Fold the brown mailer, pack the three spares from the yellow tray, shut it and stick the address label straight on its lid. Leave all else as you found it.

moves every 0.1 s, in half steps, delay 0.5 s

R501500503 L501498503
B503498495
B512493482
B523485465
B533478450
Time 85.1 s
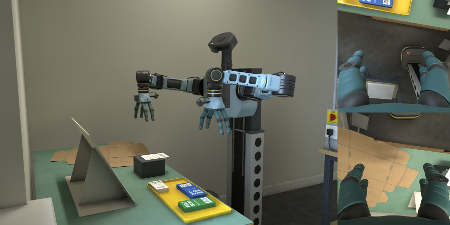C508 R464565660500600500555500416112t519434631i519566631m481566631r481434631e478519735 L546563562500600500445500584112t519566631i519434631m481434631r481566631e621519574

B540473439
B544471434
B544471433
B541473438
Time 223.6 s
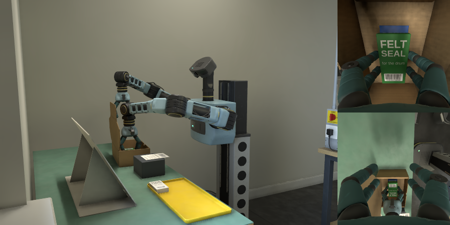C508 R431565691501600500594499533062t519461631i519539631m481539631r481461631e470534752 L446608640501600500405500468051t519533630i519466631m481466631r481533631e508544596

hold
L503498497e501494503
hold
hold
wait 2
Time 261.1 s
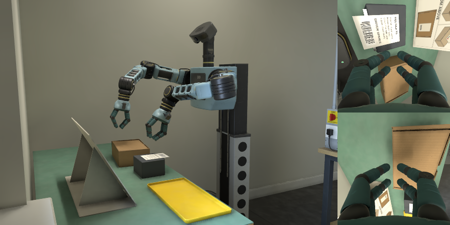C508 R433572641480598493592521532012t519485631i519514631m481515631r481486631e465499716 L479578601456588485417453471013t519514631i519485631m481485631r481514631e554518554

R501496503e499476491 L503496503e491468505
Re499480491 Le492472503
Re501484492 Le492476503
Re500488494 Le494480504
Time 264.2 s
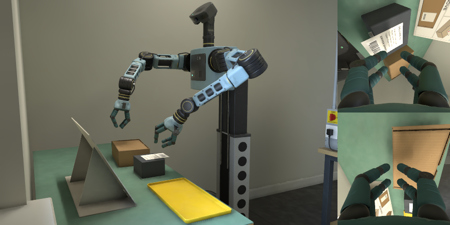C508 R433572641480598493592521532012t519485631i519514631m481515631r481486631e464487712 L491580587436571529423441475025t519520631i519479631m481480631r481521631e587495555

L530524532473468517500
L529528536473466508500e442546489
L528528537471466501500
L524526540474464496500
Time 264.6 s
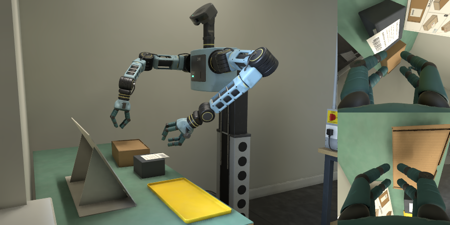C508 R433571641480598493592521532012t519485631i519514631m481515631r481486631e464487712 L498579588419555523441424472025t519520631i519479631m481479631r481521631e593495556

L523522540473464491500
L520518541477464488500
L517514537478464484500
L512508529486474488500
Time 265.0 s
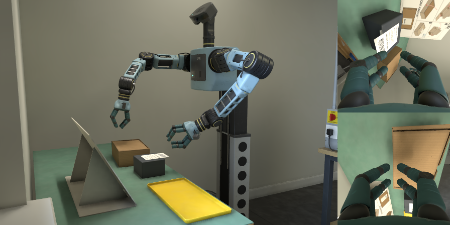C508 R433572641480598493592521532012t519485631i519514631m481515631r481486631e464487712 L503583592413548499453415474025t519520631i519479631m481479631r481521631e584501555

L506502516492484492500
hold
hold
hold
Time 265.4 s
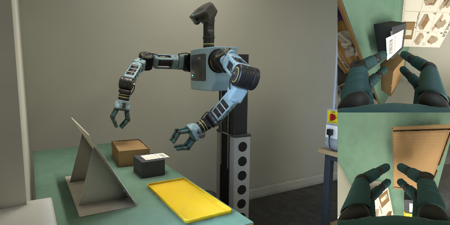C508 R433572641480598493592521532012t519485631i519514631m481515631r481486631e464487712 L507587598418551474454414477025t519520631i519479631m481479631r481521631e571515556

hold
hold
hold
L500496504
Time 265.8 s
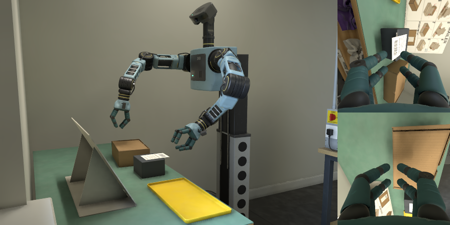C508 R433572641480598493592521532012t519485631i519514631m481515631r481486631e464487712 L509588600424553464452415477025t519520631i519479631m481479631r481521631e567519558

hold
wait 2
L478522491
L456544480
L439552470
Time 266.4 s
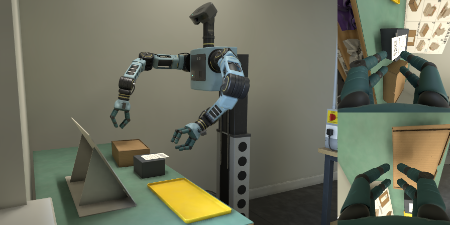C508 R433572641480598493592521532012t519485631i519514631m481515631r481486631e464487712 L508588600423553464452415477025t519520631i519479631m481479631r481521631e567519558

L435544469
L442528472
L453516478
L471506486
